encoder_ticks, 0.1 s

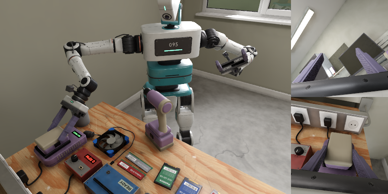R joints 111 85 -125 111 -150 67 90, 517 -588 94, 58 -58 -58, -71 -71 0, 76. L joints -23 65 1 141 -111 -31 -50, 412 194 337, 65 -50 57, -22 -84 -49, 100. Torso joints 385. Camera 1210 -236 693, -84 5 -54, 9 99 -4
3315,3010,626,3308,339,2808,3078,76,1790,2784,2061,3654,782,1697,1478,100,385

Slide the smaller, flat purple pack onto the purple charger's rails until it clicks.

3311,3003,628,3292,335,2798,3078,66,1793,2784,2058,3653,782,1697,1478,100,385
